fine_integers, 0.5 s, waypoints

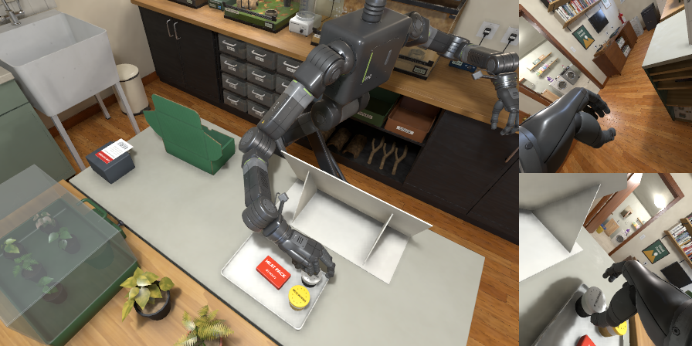R 391 -598 877, 36 3 -93, 83 44 33, 73, tips 15 3 124, 24 91 125, 6 91 125, -10 40 66, -22 39 59. L 471 241 985, 22 -13 -97, -83 49 -26, 30, tips 15 -25 124, 21 -69 125, 4 -70 125, -12 -70 121, -28 -72 110. Base. Camera 568 -941 1660, -51 43 -75, 63 77 1
39127,-59778,87711,14859,24078,3133,7310,1468,284,12427,2413,9093,12547,622,9096,12539,-993,3991,6600,-2163,3888,5931,47122,24107,98545,-14870,25933,-3352,2955,1498,-2471,12422,2096,-6894,12528,417,-6958,12525,-1248,-7004,12146,-2796,-7173,10956,0,0,0

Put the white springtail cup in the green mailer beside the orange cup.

39155,-59842,84015,14868,24062,3125,7347,1472,323,12423,2411,9112,12545,619,9046,12541,-995,3994,6614,-2143,3888,5933,47120,24103,98549,-14871,25936,-3359,2959,1432,-2458,12423,2098,-6949,12531,414,-6953,12529,-1252,-7065,12152,-2800,-7155,10956,-19,-3,-2
